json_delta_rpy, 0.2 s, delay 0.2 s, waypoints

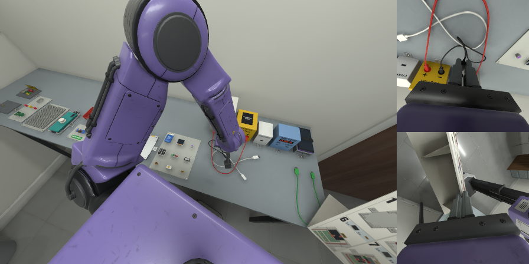R 375 -595 283, -47 17 -87, -81 30 50, 2. L 433 93 83, 35 12 -93, -32 95 0, 11. Base. Head 32 56. Camera 110 36 652, 47 30 -83, 53 -85 0

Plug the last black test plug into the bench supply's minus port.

{"right": {"position": {"x": 0.1, "y": 1.0, "z": 1.1}, "rotation": {"roll": 0.0, "pitch": -0.1, "yaw": 0.1}, "grip": 0.00}, "left": {"position": {"x": 55.7, "y": 30.3, "z": -30.3}, "rotation": {"roll": 0.4, "pitch": -0.2, "yaw": -3.2}, "grip": 0.00}, "base": {"forward": 0.4, "left": 0.0, "turn_left": 0.0}, "head": {"pan": -0.8, "tilt": -0.3}}
